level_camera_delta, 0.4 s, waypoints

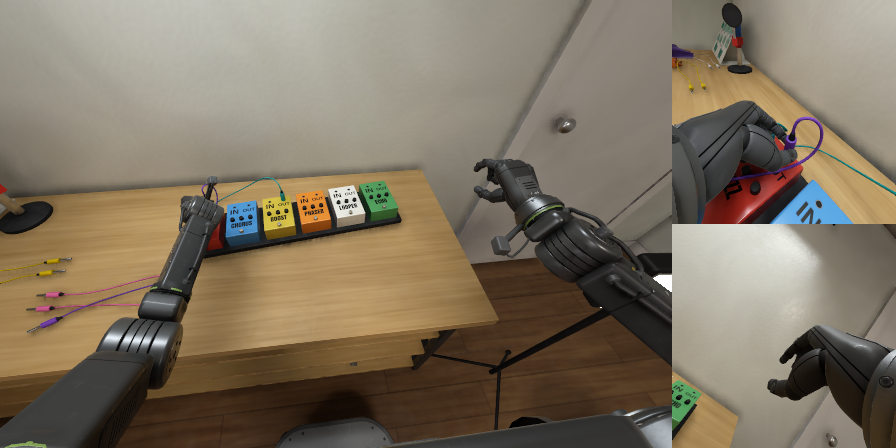R 279 333 404, -16 61 78, -13 -79 60, 15, tips 13 20 104, 13 59 105, 5 36 62, -8 34 55, -18 33 50. L -379 545 558, 9 67 74, 99 1 -12, 3, tips 13 -28 104, 13 -50 105, 6 -38 53, -9 -36 47, -18 -35 43. Base. Head -6 49. Camera 657, 0 76 65, 100 0 0

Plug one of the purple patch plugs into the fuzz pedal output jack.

R500499500500500500499i500500500m500500500r500500500l500500500 L500504500498500500497t500491498i501509497m500500500r501501501l500500500 B500500500 E499500
